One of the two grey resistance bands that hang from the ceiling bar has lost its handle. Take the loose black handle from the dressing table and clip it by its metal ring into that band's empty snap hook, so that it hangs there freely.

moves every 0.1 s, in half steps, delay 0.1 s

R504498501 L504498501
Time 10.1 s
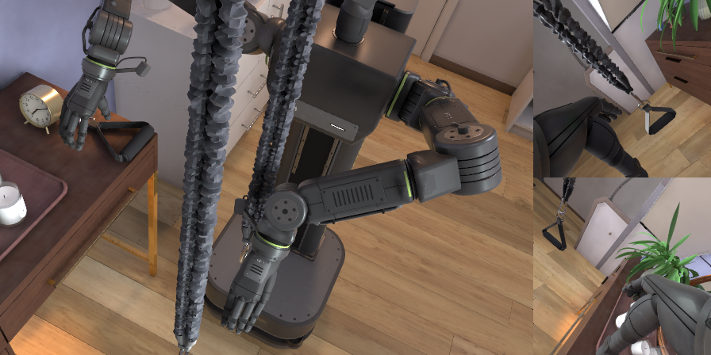C550 R443705441500600500457500410081t513490603i518589604m503590605r489590602l476588586e452660538 L522714359500600500543500590081t513510603i518411604m503411605r489410602l476412586e602642390

R503502505500496500500
R505506510500492500500
R507514519500482500500
R509522530500470500500
R513528540500460500500
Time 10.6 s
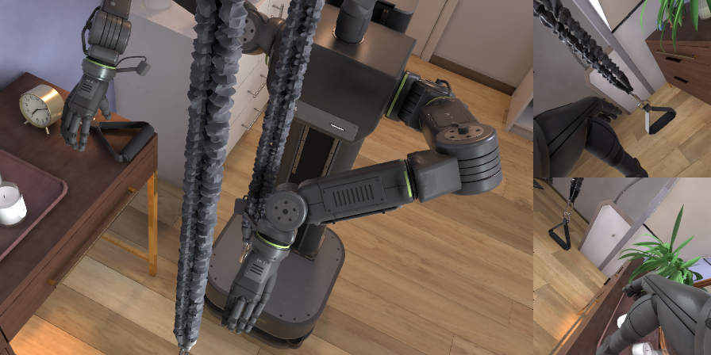C550 R444707444500600500465500406081t513490603i518589604m503590605r489590602l476588586e454657541 L522714359500600500543500590081t513510603i518411604m503411605r489410602l476412586e603642390

R513532546500456500500
R513536550499452502500
R513538550497452501500 L502500501
R513538550500450500500
R511538550500450500500
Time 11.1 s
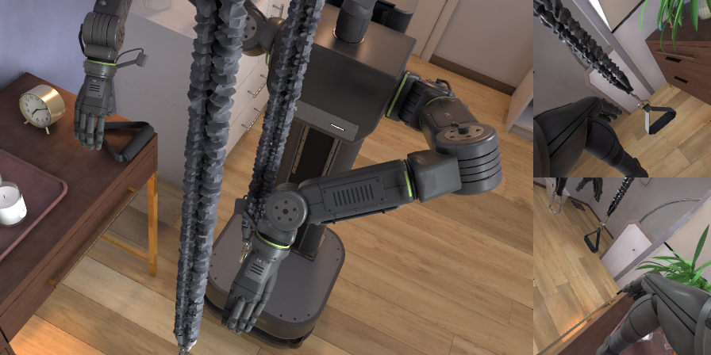C550 R446715453500600500498500400081t513490603i518589604m503590605r489590602l476588586e460654547 L522714359500600500543500590081t513510603i518411604m503411605r489410602l476412586e602642390

R511538550500450500500m500499500r500499500
R513538550500448500500
R516538549500448500500t500504501i500498501r500498500l500498501
R516540549500448500500t500518504i500491503m500495501r500496500l500497502
R514540548500450500500t500502501i500497501m500498500r500497500
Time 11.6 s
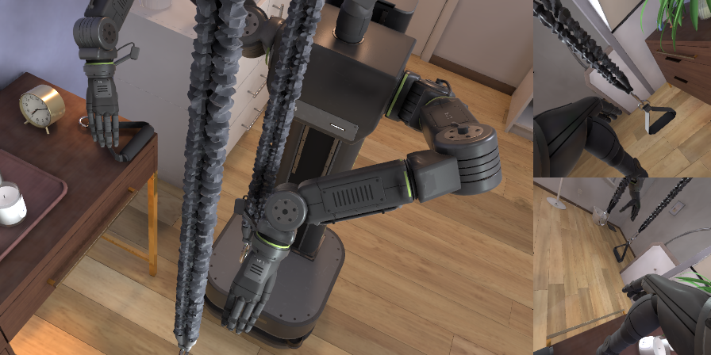C550 R448722462500600500529500404081t513492604i518588605m503589605r490588602l476587586e462657551 L522714359500600500543500590081t513510603i518411604m503411605r489410602l476412586e602642390

R514540548500450500500t500510502i500493502m500494500r500496500l500497502
R513538550502450501500t500496498i500501499m500499499r500498500l500499500
R513538550502448501500t500504501i500499500m500499500r500496500l500497501
R513538550502448501500t501516501i500493501m500497500
R515538551500448500500t500499499i500502499l500499501
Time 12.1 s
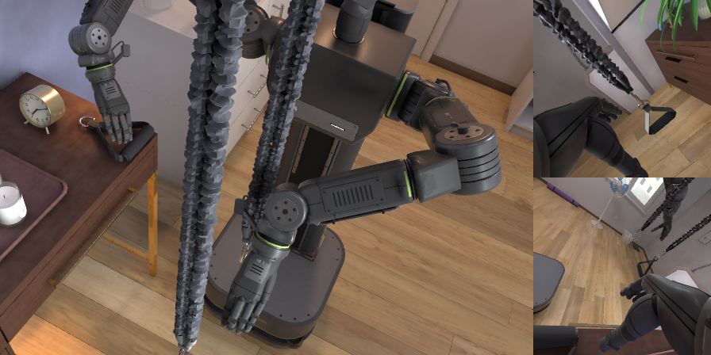C550 R450730472500600500561500420070t513500606i518580607m503584605r490583602l476583588e462661553 L522714359500600500543500590081t513510603i518411604m503411605r489410602l476412586e602642390

R515540551500450500500t500496498i500505498m500495500r500498500l500498501
R515540551500450500500t500491498r500498500
R514542548502452501500t500497499i500505498r500498500
R514546548502454501500i500504498
R514554548502464501500
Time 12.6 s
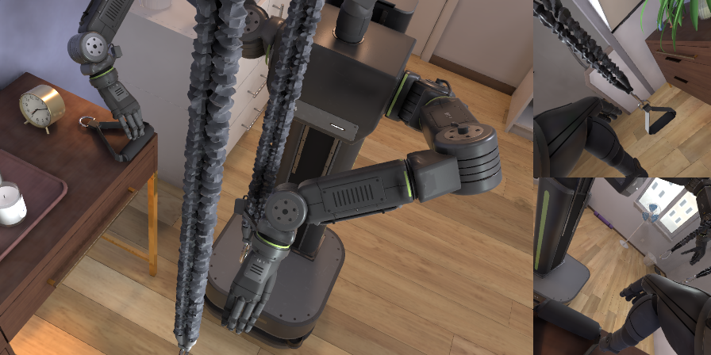C550 R453739482500600500584500446067t513500605i517579607m503579605r490580602l476580589e461663552 L522714359500600500543500590081t513510603i518411604m503411605r489410602l476412586e602642390

R514566548500474500500t500511501i500502500m500496500
R512564542500484500500t500500499i500506498m500499500
R509554532t500498499i500503498m500501500
R506536521i500501499m500502500
R505520510i500497500
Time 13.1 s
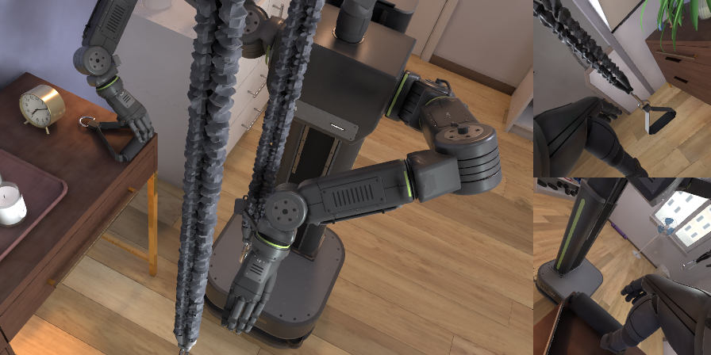C550 R455751490500600500592499460067t513501604i517582605m503578605r490579602l476580589e459665551 L522714359500600500543500590081t513510603i518411604m503411605r489410602l476412586e602642390

Rt500499500i500496500l501498501
hold
hold
Rl500501500
hold
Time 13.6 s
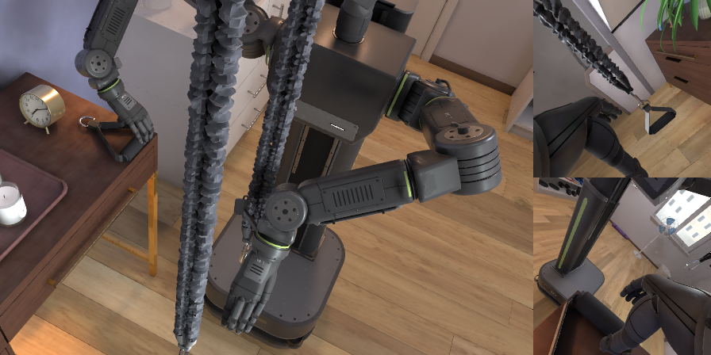C550 R455753491500600500592500460066t513500604i517578605m503579605r490579602l477579590e459665550 L522714359500600500543500590081t513510603i518411604m503411605r489410602l476412586e602642390

hold
R504496501
hold
hold
hold
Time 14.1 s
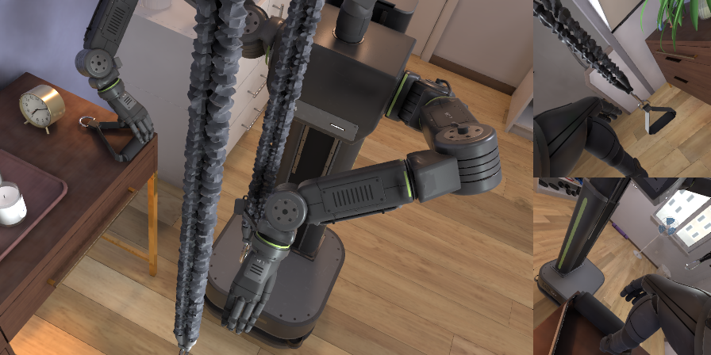C550 R455752491500600500592500460066t513500604i517578605m503579605r490579602l477580590e459665550 L522714359500600500543500590081t513510603i518411604m503411605r489410602l476412586e602642390

R502500501t500502500
R501508503t500506500i500496500m500495500r500495500l500496502 L505502504503500505500
R503518503499502502500t500506500 L507504504505500510500
R503532503t500506500i500496500m500495500r500495500l500496501 L512512508509500519500
R504544501t500507500i500494500m500493500r500493500l500495501 L516518509512500529500
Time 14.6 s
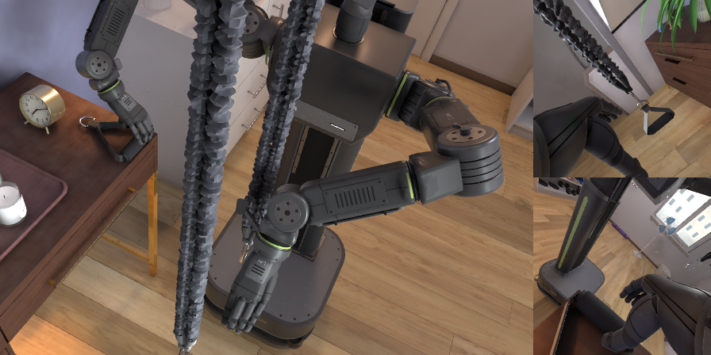C550 R455755491500600500591500459056t513505604i517574605m503574605r490575602l477576591e459665550 L522715359496600502543500590081t513510603i518411604m503411605r489410602l476412586e605643389

R502548501t500511500i500489500m500489500r500489500l500490500 L519524512516500536500
R502548501t500505500i500496500m500495500r500495500l500495500 L519526512518500541500
R502536501502502501500t500504500i500496500m500495500r500495500l500496500 L521528513520500544500
R504526501t500503500i500495500m500495500r500495500l500495500 L520528515522500545500t500499500r500501500l500501500
Rl500495500 L522528515522500545500i500501500m500501500
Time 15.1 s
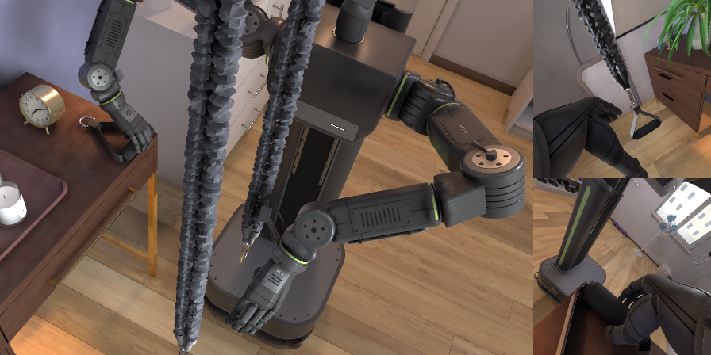C550 R455764491500600500591500458038t513514604i517565606m503565606r490565602l477567592e455669546 L525721362469594514543501590081t513510603i518411604m503411605r489410602l476413586e619652385

R501506503t500504500i501494500m500501500r500495500l500496500 L522530517522500545500t500498501i500502501m500503500r500503500l500501501
Rt500504500i501494500m500502500r500495500l500495500 L524530522522500545500t500498501i500503501r500503500l500501501
Rt500504500i500499500r500499500l500495500 L525528527522500545500t500496501i500504501l500502502
Rt500507499i500495499m500496499r500498500 L527526534520500544500t500494501i500503501r500503500l500503502
Rt502525493i499486496m500491498r500496499l500498500 L528524538520498544500t500484503i500507502m500503501r500505500l500504502
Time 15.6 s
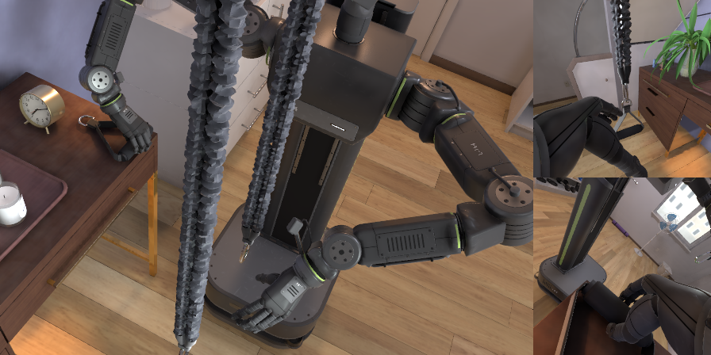C550 R455764491500600500591500458033t513517604i518561606m503564605r490561603l477559592e455669546 L528726367443577527542500591079t513506604i518416606m503413605r490414602l476415587e634668384

R502500501t504538483i499477492m500487496r500494498 L529522541520498544500t500498500i500503500m500505500l500502501
Rt505542479i499475491m500488496r500492498 L530522543521500546500t500501499i500502499r500505500l500503501
Rt505542478i500473490m501487496l500498500 L530522543521500546500t500504499i500498499m500504500e568622545
Ri500472490m501487496l500497500 L531524541521500546500t500501499i500499498m500505500r500505500e565624554
Rt503541478 L531524541522500545500t500499499i500503498m500505500l500503502e559628565
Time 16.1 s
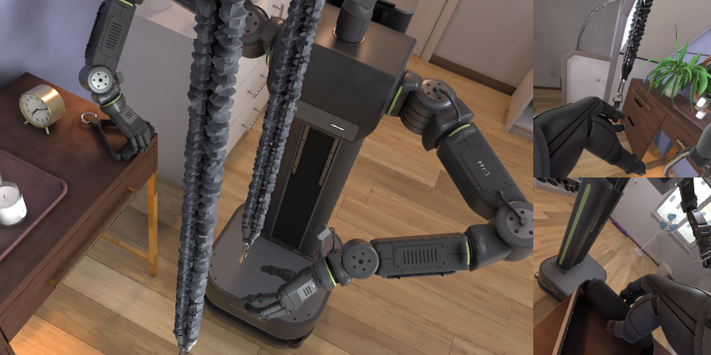C550 R455765491500600500591500458027t515520604i523559605m504560605r489560602l477558592e455669546 L532729375424555535542500591069t513502605i517421607m503419605r490420602l476419589e646685389

Rt503543477i492476490m499489496 L531526541520500544500t500498499m500505499r500505500l501505502e551630577
L530526543520500544500t500497500i500501499m500505500
Rt504545476m499491497r501494499l500497499 L531526541519498546500t500496500i500503500m500504500r500503500l500504501
L529526541520498544500t500495500l500502501
L526524536518498541500
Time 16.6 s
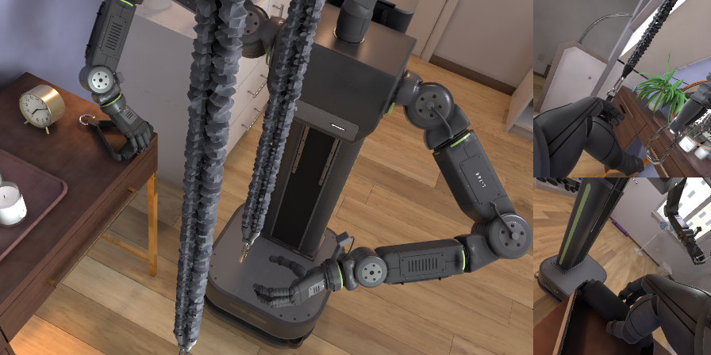C550 R455765491500600500591500458027t514519604i520559605m503559605r489559602l477556592e455669546 L537733383412525541543500590060t513498605i517425605m503426605r490426602l477425591e656710403

Rt504543477i497474490m501489496r501493498 L522520530514498534500t500495500i500503500m500502500
L516514522511498525500t500484499i500509499m500505499
L508508513508498515500t500495500i500502500m500502500
Ri490476490m500490497r500494498l500499500 Lt500503500i500498500m500499500
hold
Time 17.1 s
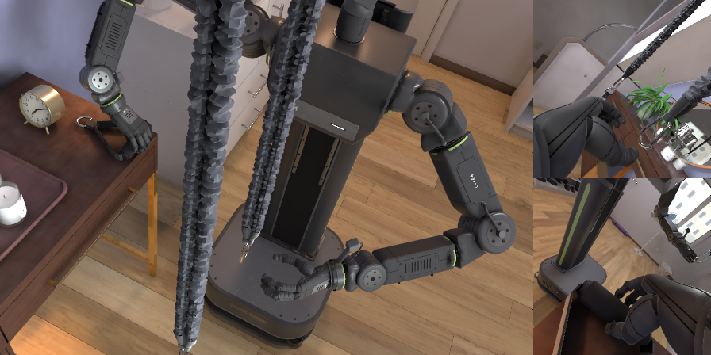C550 R455765491500600500591501458027t515517604i527556605m505558604r491559602l478557591e455669546 L540736388409504542542500591043t513487604i517431605m503430605r490427602l477425592e658723416

Lm500498500
Li500499500
L504498501
R502494501 L504494501
R502484501e501486503 L504484501e501482496
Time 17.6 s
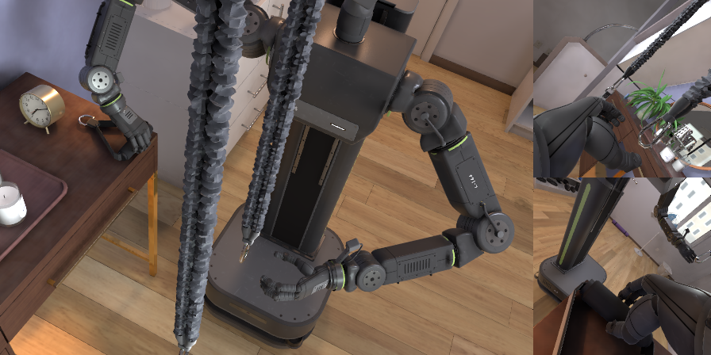C550 R455765491500600500591500458028t514518604i521558605m504559605r490559602l478557591e455669546 L540736388409503541541500591054t513494605i517428605m503428605r490427602l477425592e658724417

R502468501e502470501 L502468501e499466496
R502450501e501454503 L502452501e501450496
R502434501e505442506 L502436501e501442496
R502432501e505438506 L502434501e501440498
R503434503e503438503 L502434501e501440498
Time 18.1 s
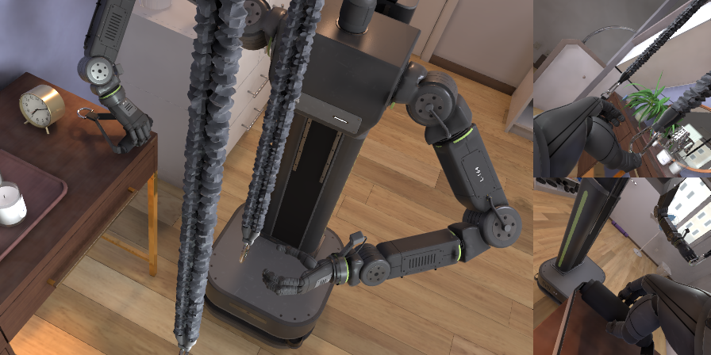C550 R455755491500600500591501458028t514518604i521558605m504559605r490559602l478557591e456661547 L540727388409503541541500591054t513494605i517428605m503428605r490427602l477425592e659715416

R504440501l502499500e500442500 L502440501e500442500
R502442501e500442500 L502442501e500442500
R502440501e500442500 L501442503e500442500
R502440501e500440500 L503440503e500442500
R501442503i496474489l500501500e500442500 L503444503e500444500
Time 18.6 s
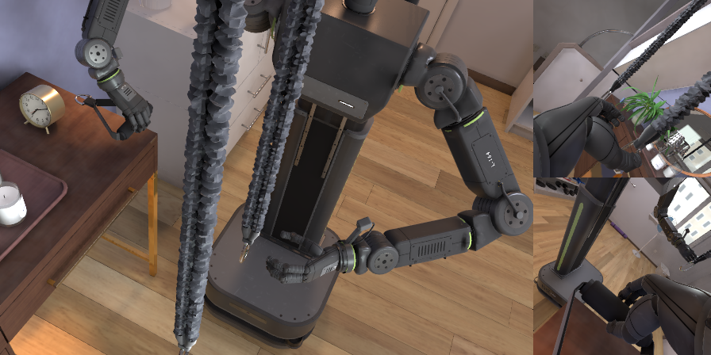C550 R455744491500600500591500458028t514518604i521558605m504559605r490559602l479557592e456651547 L540716388409503541541500591054t513494605i517428605m503428605r490427602l477425592e659705416

R502452501e497448497 L504454501e497448501
R502468501e495462494 L502470501e497462503
R502484501i501475490r501496499l498499500 Le497478501
hold
Rt503543477i504476491r501497500
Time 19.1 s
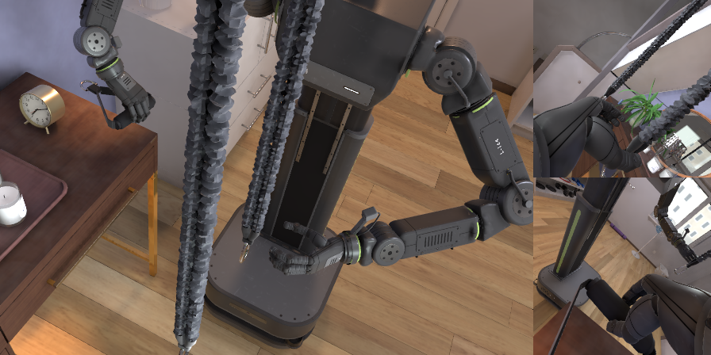C550 R455737491500600501591500458027t515520604i512559605m503558605r490557601l477557592e455642546 L540709388409503541541500591054t513494605i517428605m503428605r490427602l477425592e658696416

Rr500497500l500498500
hold
Rt501542478i501473490m501489496r500495499l500498500
R504496499499498502500 Lt500497500i500503500m500503500r500504500l500503500
R511496497499496502500i497472489r500494498l500498500 L495500503t500492500i500504500m500502500
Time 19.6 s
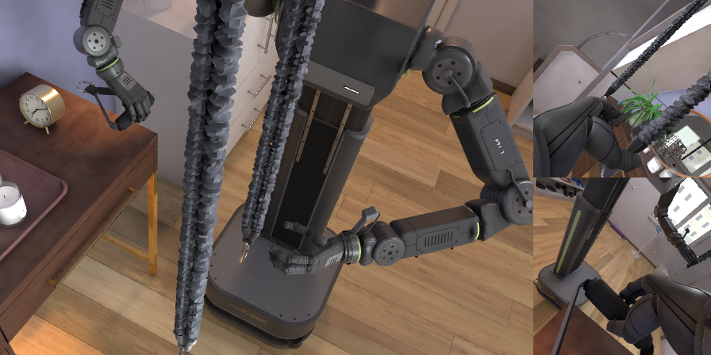C550 R455737491500600500591501458027t513519604i526557605m505559605r491560603l477556592e455642546 L540709388409503541541500591053t513493605i517428605m503428605r490427602l477426592e658696416

R522492490500490500500i491473488m499489496l501497499 L486500506t499500500i500501500m500501500r500502500l500504500
R539488483500482500500 L470502509t500497500i500503500m500504500r500503500
R554484475500474500500t506543477i499475490 L460504513500502500500t501487498i500508499r500503500l500502500
R564480470500470500500 L453504515t500501500i500501500m500501500r500501500l500499500
R569478467498466499500i502476491 L455504517t500498500i500503500m500504500r500505500l500503500
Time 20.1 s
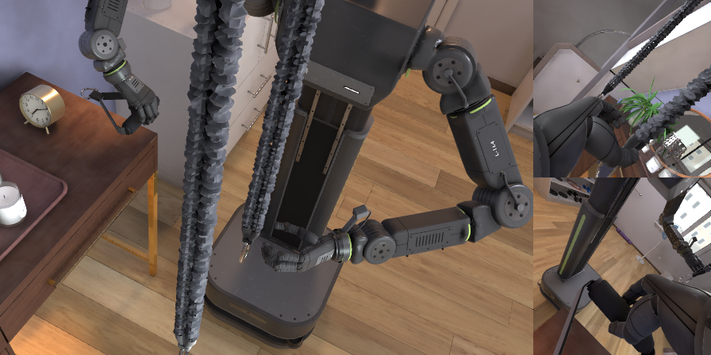C550 R461735488499600500595501468027t512519604i512559605m503559605r490557602l477554591e455642545 L535709390409503542542500591038t513484604i517435605m503433605r490432602l477431592e655698416

R572478466498466499500 L459502516t499499500i500504500m500505500r500505500
R572478466498464499500 L465500516t500496500i500505500r500505500
R574478465500464500500 L475498513t500496500i500505500m500505500r500505500l500503500
R574478465500464500500t504542478m501489496l499501501 L484498510t500496500i500504500m500505500r500505500l500503500
R574478465499466502500 L492498506t500496500i500504500m500505500r500505500l500503500
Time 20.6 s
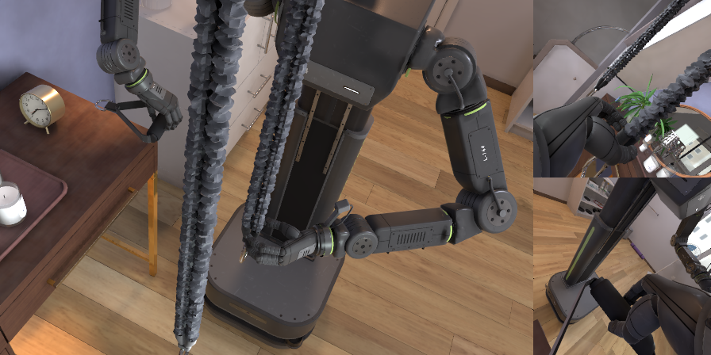C550 R477731480499600500600501495026t513520604i512559605m503559605r490557601l477554591e451646539 L527710393409503542542500591029t513482604i517440605m503439605r490440602l477435592e648704416

R572480464497466501500l500499500 Lt500496500i500504500m500505500r500505500l500503500
R574482467497464501500i505474491l501500500 Lt500496500i500504500m500505500r500505500l500504500
R572486464498464499500 Lt500496500i500504500m500505500r500505500
R574490465500464500500 Lt500496500i500504500m500505500r500505500l500504500
R572492464499466502500t504542478i494474489r500495499l499497500 Lt500496500i500504500m500505500r500505500l500505500
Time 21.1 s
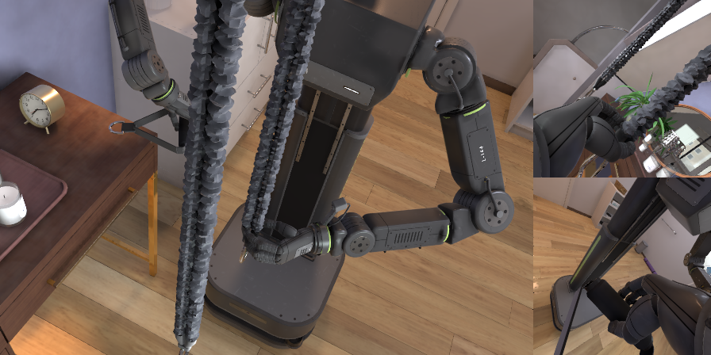C550 R491728472499600499598501520026t512519604i525557605m505559605r491559602l478556592e446654529 L526710393409504542542500591017t513476604i517446605m503447605r490447602l477440592e647704416

R572494466497466501500 Lt500496500i500504500m500505500r500505500
R572494466497466501500 Lt500496500i500505500m500505500r500505500l500505500
R574496467497464501500t507542478i500476490l501499500e493552401 Lt500496500i500505500m500505500r500505500l500506500
R574496465497464501500e498550394 Lt500495500i500505500m500505500r500506500l500506500
R574496465497464501500e502542387 Lt500493500i500506500m500505500r500506500l500506500
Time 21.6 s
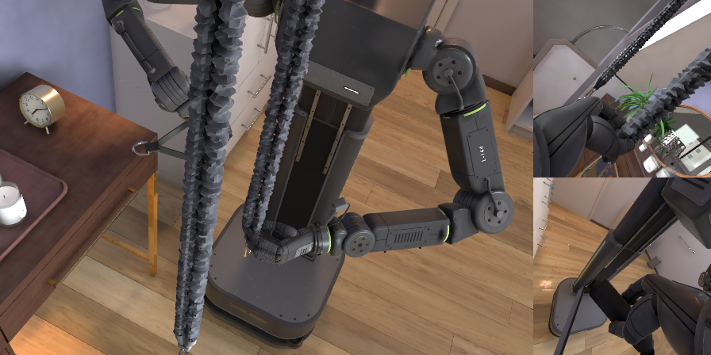C550 R504727466498600497591503541026t512519604i518558605m504559605r490558602l476555592e444663515 L526710393409504542542500591009t513474605i517450606m503454605r490454603l477448592e647704416

R574494465498466499500e508530381 Lt500497499i500502499m500506500r500506499l500506500
R574494467500466500500e513514372 Lt501478492i499513495m500506497r500505499l500510500
R572494466499466502500e520500366 Lt504460480i498523489m501510494r501505497
R572494466497464503500e527486362 Lt507452469i498530485m501513492r502506497
R572494466497464503500i496475490l500498499e538480361 Ll501502499
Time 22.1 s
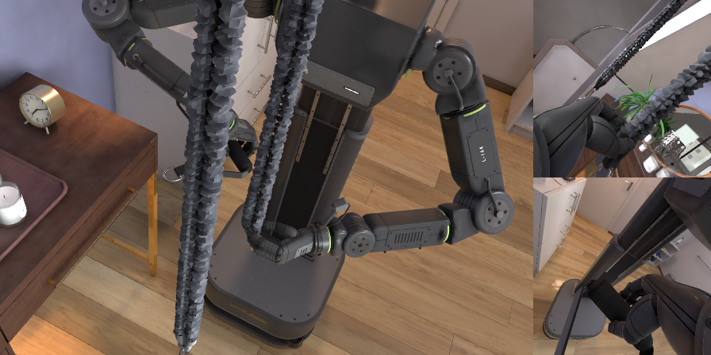C550 R519727457498600496577504564026t512520604i520558605m504558605r491558602l477555592e446668485 L526710393409503542542500591006t514472605i519451606m504457606r490460602l476460592e647705416

R572494466497464503500e545470363
R571496468497464503500e556474371
R571496468497466501500e565464376
R571496468497466501500e574472385
R572494466497466503500e580474393
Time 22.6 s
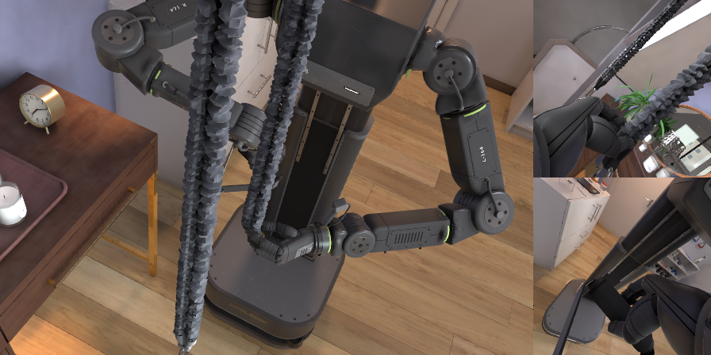C550 R534726450497600494559506581026t513520604i518558605m504558605r490558602l477554591e458662458 L527710393409503542542500591006t514472605i518450606m504457606r491460602l477460592e647704416

R572494466497466503500e586474401
R569494467497466503500e587474412 L501500503
R562496471497468501500e582470425
R549496478497476501500e570476445
R534496486498482499500e552476462
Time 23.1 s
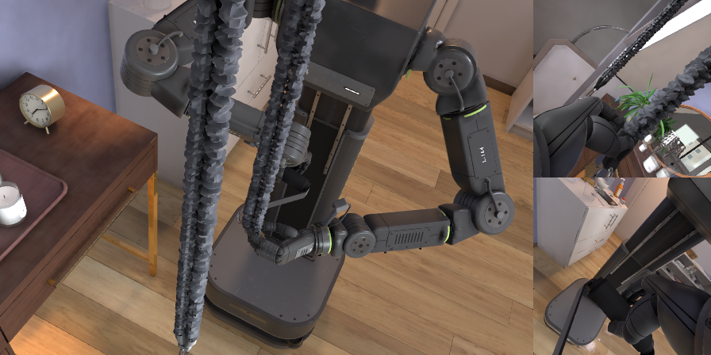C550 R546726444496600492540508591026t513520604i518558605m504558605r490558602l477554591e471658443 L527710393409503542542500591006t514472605i518450606m504457606r491460602l477460592e647705416

R519496493e529488480
R509498499t506542477i499475490r500495499l502499500 L499498504498500499500
hold
hold
hold
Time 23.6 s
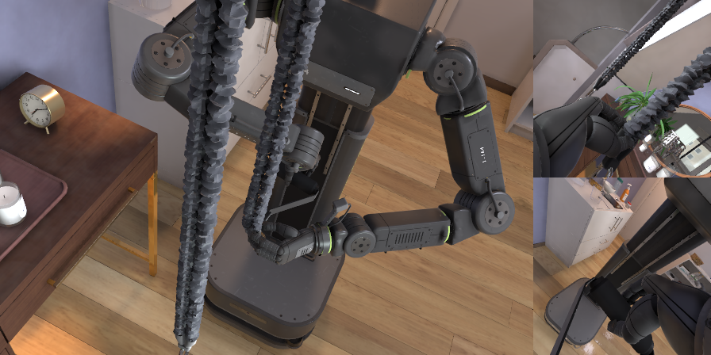C550 R549725442497600492535509593026t514520604i516559605m504558605r490557602l478554591e478656438 L527710393409504542542500591006t514472605i518450607m504457606r491460602l477460592e647705416

R499498502499500502500
hold
hold
Rt504541478l499499500 L501498504
hold
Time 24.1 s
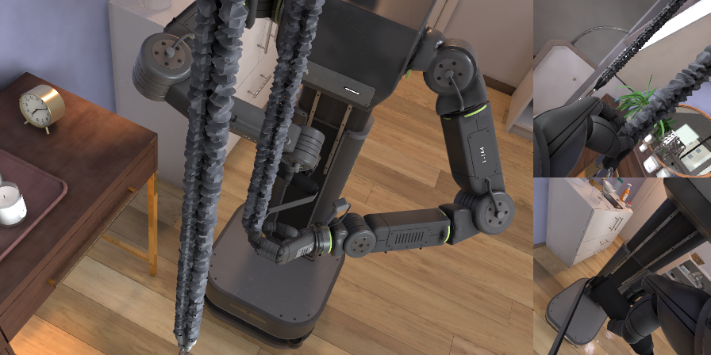C550 R549725442496600492535509593026t515520604i516559605m503558605r490557602l478553591e478655438 L527710393409504542542500591006t514472605i518450607m504457606r491460602l477460592e647705416

hold
Rt503541478r500496499l500501500 L499498504
hold
hold
R501504509499498497500
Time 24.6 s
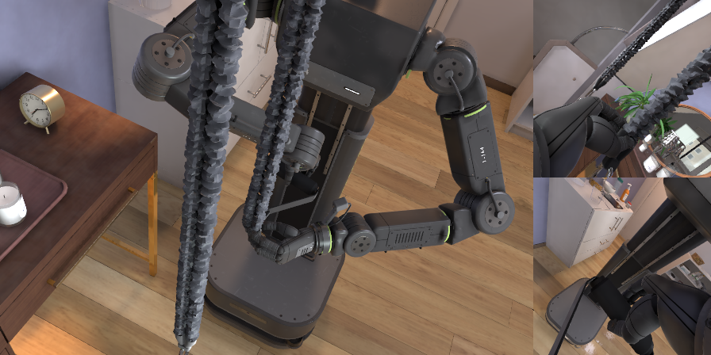C550 R549725442496600492535509593026t514520604i516559605m503558605r490557602l477554592e478655438 L527710393409504542542500591006t514472605i518450607m504457606r491460602l477460592e647705417

R503508516497494495500
R509514524495490490500
R517518526495488490500
R524520522495490490500
R529518513
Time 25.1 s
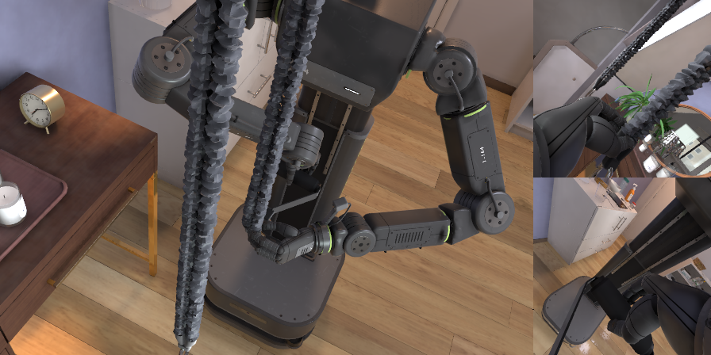C550 R551728445501599489531510595026t514520604i516559605m503558605r490557602l477554592e478657439 L527710393409504542542500591006t514472605i518450607m504457606r491460602l477460592e647705417

R523514501
R514510490499498497500
R501508484
R492508479t502541479
R488510479
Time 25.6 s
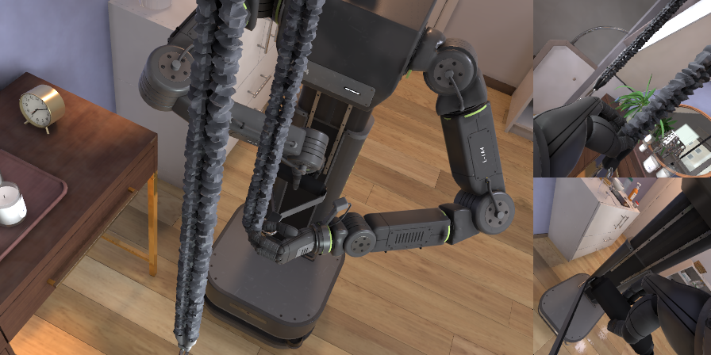C550 R555731444504599488528510595026t514520604i516559605m503558605r490557602l477554592e481660437 L527710393409504542542500591006t514472605i518450607m504457606r491460602l477460592e647705417

R486510479 Lr500505497
R489508482
R492506487 Lm500514491l501502499
hold
R497500497
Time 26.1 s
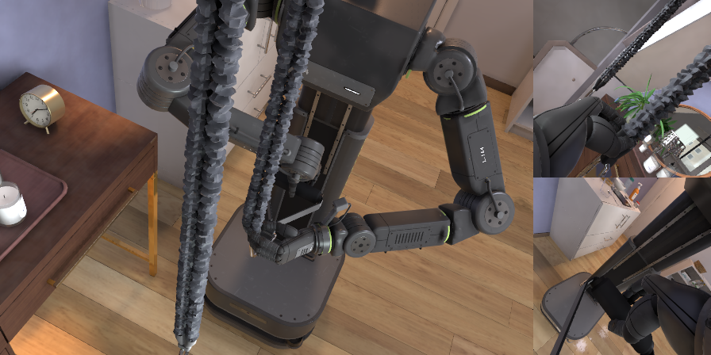C550 R552733440504599488529510595026t513521604i516560605m503559605r490558602l477555592e480662438 L527710393409504542542501591007t513472605i518450607m504457606r489457603l476459592e647705416

hold
hold
R496498499
R495496496
R492496491
